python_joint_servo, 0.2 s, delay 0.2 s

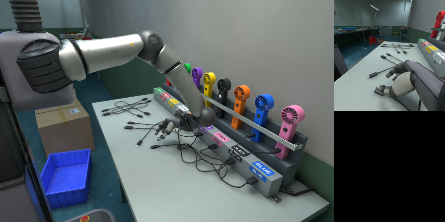R joints 102 -7 -27 80 -117 93 68, 383 -130 846, -72 16 -68, 21 98 1, 14, tips 12 20 104, 13 58 105, 6 36 62, -8 34 56. Torso joints 775. Base. Camera 80 -724 1269, 45 78 -43, 87 -49 1
arm.servo_j([1.784, -0.129, -0.476, 1.389, -2.036, 1.626, 1.192])
arm.gripper.move(0.014)
arm.move_thumb(0.012, 0.020, 0.104)
arm.move_index(0.013, 0.058, 0.105)
arm.move_middle(0.006, 0.036, 0.062)
arm.move_ring(-0.008, 0.034, 0.056)
torso.move(0.775)
base.move(0.000, 0.000, 0.000)

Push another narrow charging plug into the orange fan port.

arm.servo_j([1.775, -0.127, -0.478, 1.393, -2.036, 1.615, 1.175])
arm.gripper.move(0.012)
arm.move_thumb(0.012, 0.023, 0.104)
arm.move_index(0.013, 0.056, 0.105)
arm.move_middle(0.006, 0.036, 0.063)
arm.move_ring(-0.008, 0.034, 0.055)
